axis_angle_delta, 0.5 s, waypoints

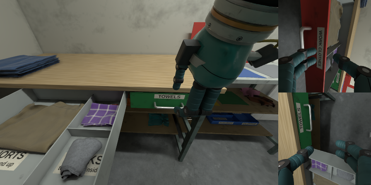R 389 -97 920, 42 3 -91, -91 -2 -42, 46, tips 0 -32 145, 12 31 146, -12 31 146. L 158 389 819, 87 -4 -50, 50 -2 87, 34, tips 0 26 145, 12 -25 147, -12 -25 147. Base. Head 0 33. Camera 197 0 1055, 84 0 -54, 0 -100 0

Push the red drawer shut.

right position: 0.0 0.0 0.0; gripper: 4.6; thumb: 0.0 0.0 0.0; index: 0.0 0.0 0.0; middle: 0.0 0.0 0.0
left position: -0.8 0.0 -6.5; rotation: 0.06 1.00 -0.02 6.9; gripper: 3.5; thumb: 0.0 0.0 0.0; index: 0.0 0.0 0.0; middle: 0.0 0.0 0.0
base: 0.0 0.0 0.0
